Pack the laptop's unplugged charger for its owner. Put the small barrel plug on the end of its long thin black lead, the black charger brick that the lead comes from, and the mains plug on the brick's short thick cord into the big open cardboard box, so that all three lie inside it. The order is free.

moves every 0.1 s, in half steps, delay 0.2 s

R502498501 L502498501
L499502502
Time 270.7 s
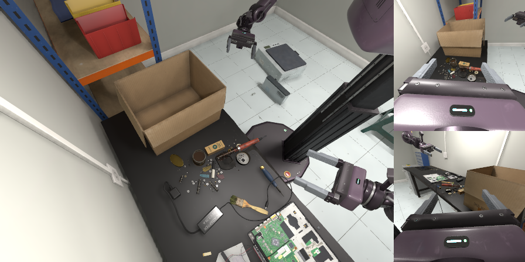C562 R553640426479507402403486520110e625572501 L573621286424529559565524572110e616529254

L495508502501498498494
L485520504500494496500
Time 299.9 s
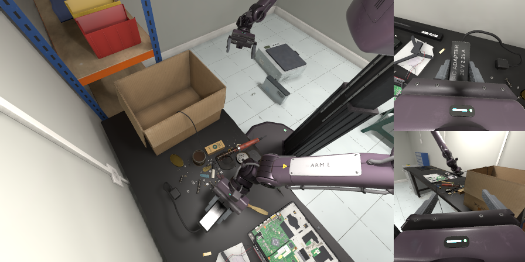C562 R553640426479507402403486520110e626572501 L512669257443561444430500572044e590561266

L467416562492494507500
L463422569492494507500
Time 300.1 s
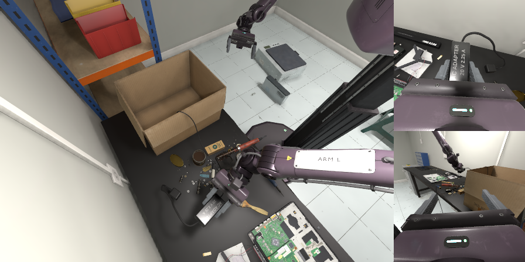C562 R553640426479507402403486520110e626572501 L509659262441556442430500571044e591558264

L461424572494494508500
L463426569494494508500
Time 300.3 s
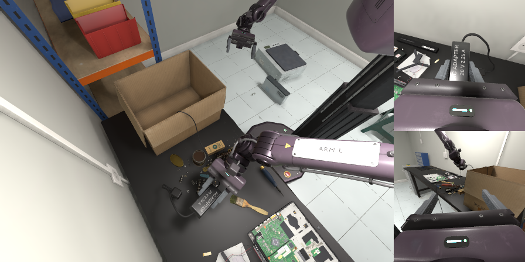C562 R553640426479507402403486520110e626572501 L504647270441552438428501569044e589558265

L466422568494496508500
L467418566493496505500
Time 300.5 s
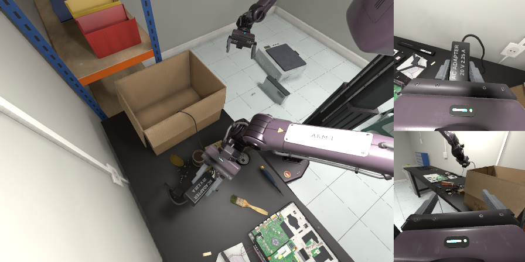C562 R553640426479507402403486520110e626572501 L501641276441550437427500568044e588559266

L470412563496498504500
L473410558497502505500
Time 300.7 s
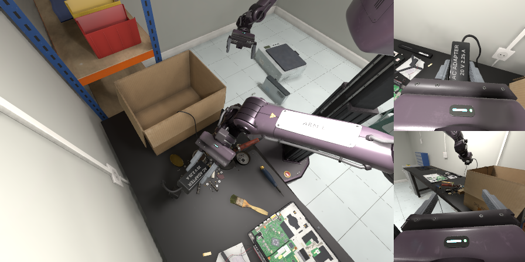C562 R553640426479507402403486520110e626572501 L497633284441547435426500567044e585563269

L475404554498508504500
L478400552499510502500
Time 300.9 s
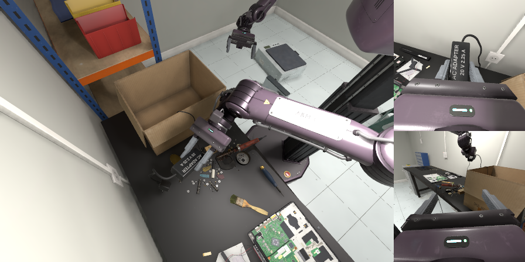C562 R553640426479507402403486520110e626572501 L493624291441545433425501567044e584569273

L481398546500512500500
L484396541500514500500
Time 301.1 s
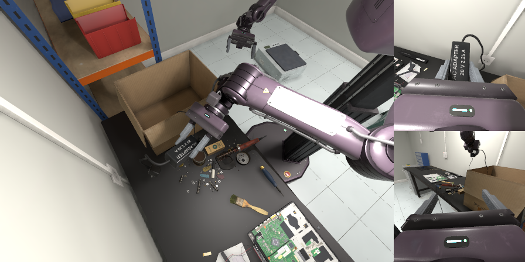C562 R553640426479507402403486520110e626572501 L490614297438544435427500569044e583573276

L486394538502514501500
L488394537502512501500e483526543
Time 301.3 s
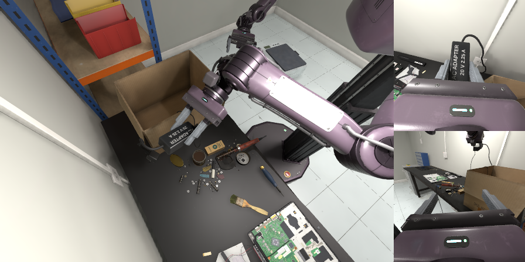C562 R553640426479507402403486520110e626572501 L487601303435545439432501573044e582580282

L488392537502512501500e478518547
L489394539502514501500e468512560
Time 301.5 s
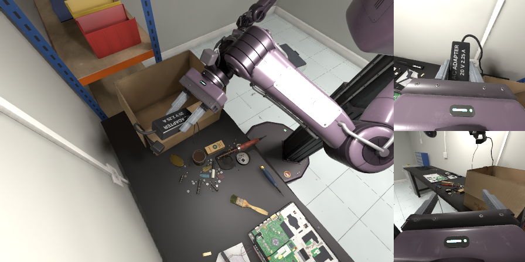C562 R553640426479507402403486520110e626572501 L485592306433546442435501576044e581583285

L489400548500516500500e458504570
L489408562500516500500e456490565
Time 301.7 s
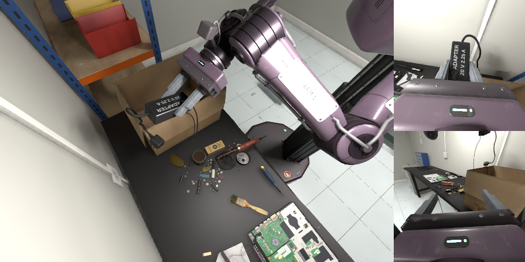C562 R553640426479507402403486520110e626572501 L483578311430547446439500580044e577587295

L490424578500518500500
L492442592502520501500
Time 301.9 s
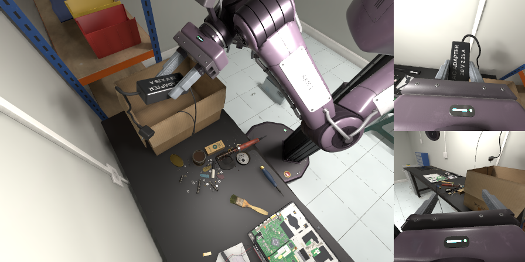C562 R553640426479507402403486520110e626572501 L481568317427548451445501583044e573587304

L493462602503520499500
L495480607501520498500
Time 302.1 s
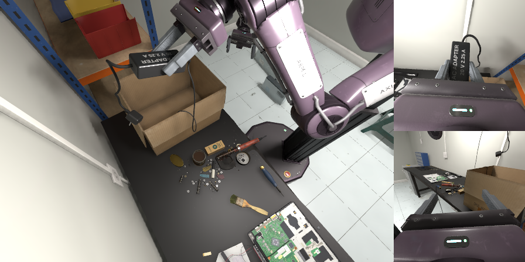C562 R553640426479507402403486520110e626572501 L480562323425548455449501586044e571586307

L496498610501520498500
L498514606501520498500
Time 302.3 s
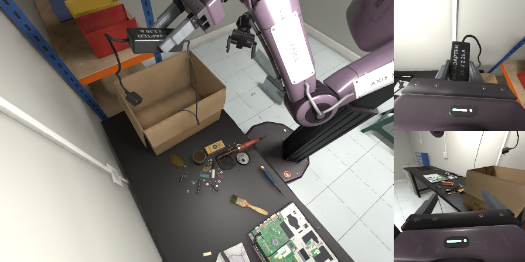C562 R553640427479507402403486520110e626572501 L479558335422549461455500590044e567585315

L498538597503518495500
L501560583504516493500
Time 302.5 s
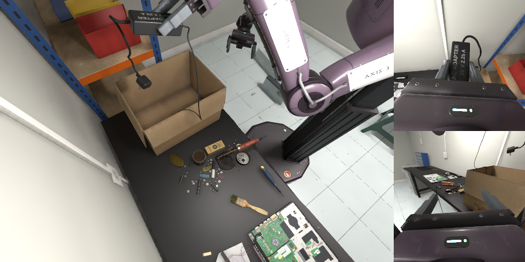C562 R553640427479507402403486520110e626572501 L478558347420550467462501593044e565583320

L502580562505512491500
L503596542504510488500
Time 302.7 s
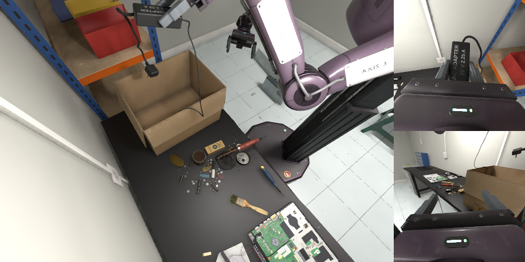C562 R553640427479507402403486520110e626572501 L477564361419553474470501595044e564582323

L504604527504508488500
L505604516504506488500
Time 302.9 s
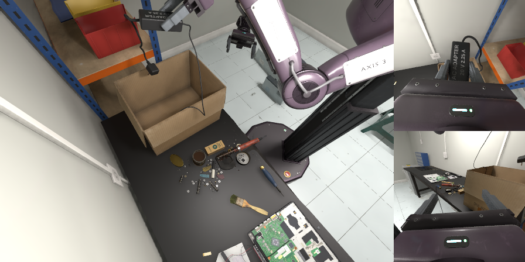C562 R553640427479507402403486520110e626572501 L477571367420555477473501596044e565582322

L506606514504506488500
L505604516504506488500
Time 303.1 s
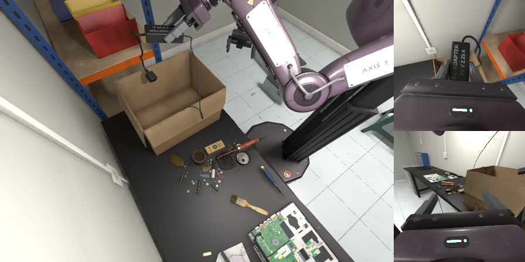C562 R553640427479507402403486520110e626572501 L477582370422559480476501597044e565583320

L505604516504506488500
L507604517504506488500
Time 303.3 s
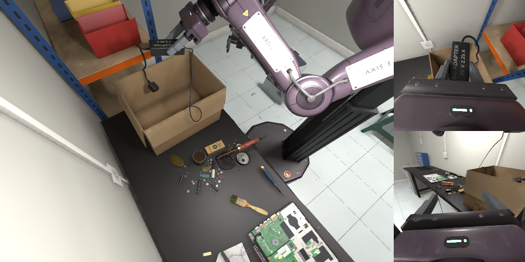C562 R553640427479507402403486520110e626572501 L477594372424563483479501598044e566583316

L507604517503506490500
L505602516505506491500
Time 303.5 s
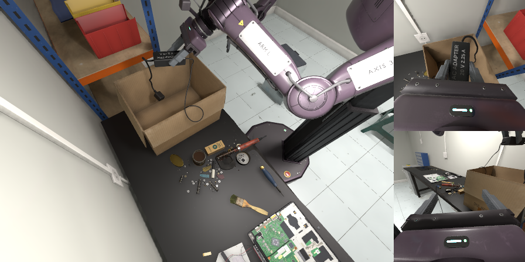C562 R553640427479507402403486520110e626572501 L478607374427567485481501598044e566582314

L504602513505506489500
L505602512504508488500
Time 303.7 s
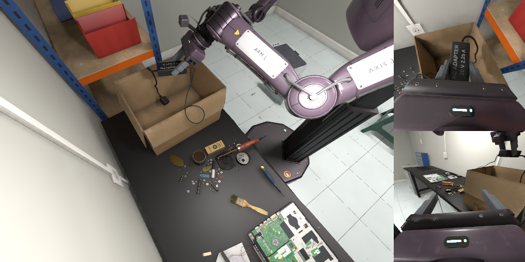C562 R553640427479507402403486520110e626572501 L478619376430570487483502598044e566581313

L506600510502510487500
L505596507502510487500
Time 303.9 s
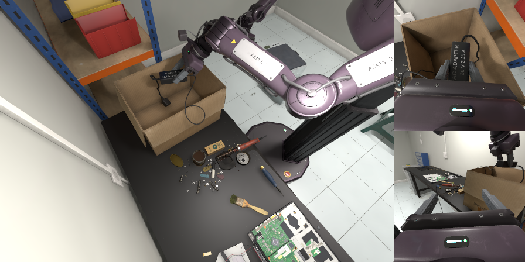C562 R553640427479507402403486520110e626572501 L478634378434574490485500599044e566582314

L506592505502512487500
L507592504502512487500
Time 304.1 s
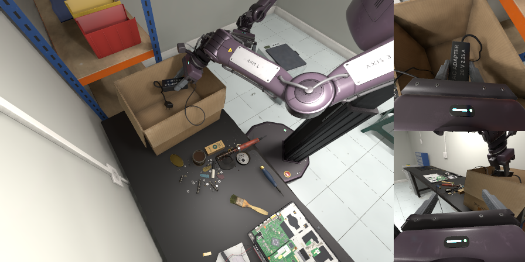C562 R553640427479507402403486520110e626572501 L478645379437578492489501599044e566582316

L505594503501512485500
L506592501500512487500
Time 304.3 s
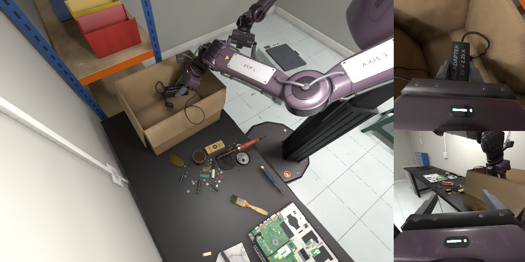C562 R553640427479507402403486520110e626572501 L479656380441580495493501600044e566584319

L506580501501510489500
L504570500502508492500
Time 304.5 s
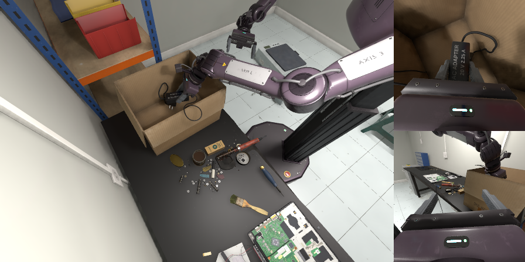C562 R553640427479507402403486520110e626572501 L479664380444583497496501600044e566584322

L504556500501506494500
L505544498
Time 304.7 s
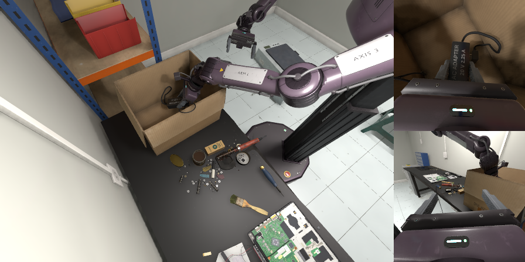C562 R553640427479507402403486520110e626572501 L479674380448585500500501600044e567585327

L504530500
L505518498500502500500
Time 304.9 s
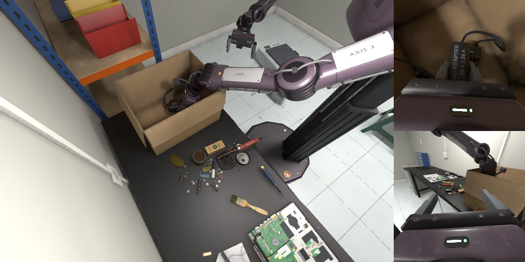C562 R553640427479507402403486520110e626572501 L479681380450587501502500600044e567586333

L505504498
hold
